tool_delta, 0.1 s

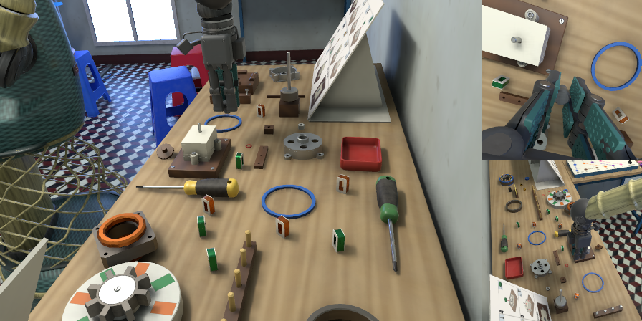R -57 321 800, 1 100 0, 20 -1 98, 15. Camera 423, -4 51 86, 100 8 0

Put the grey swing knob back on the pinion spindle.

R524462485500500500494
